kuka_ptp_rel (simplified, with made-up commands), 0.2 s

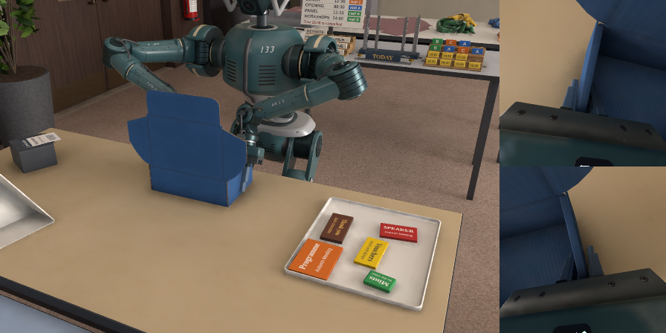R joints 99 34 -119 119 56 -70 95, 455 -129 25, 46 -6 -88, 0 -100 7, 18. L joints 100 32 -120 122 55 -69 103, 441 116 27, 47 4 -88, 5 -100 -2, 18. Torso joints 304. Base. Camera 1531 695 709, -80 -40 -45, -44 90 -1

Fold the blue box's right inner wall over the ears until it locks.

R: PTP_REL {A1 -0.13, A2 -0.09, A3 -0.07, A4 -0.06, A5 -0.17, A6 0.02, A7 0.13}
L: PTP_REL {A1 0.42, A2 1.49, A3 0.51, A4 0.37, A5 0.43, A6 1.42, A7 -1.11}
L: GRIP(26.1)
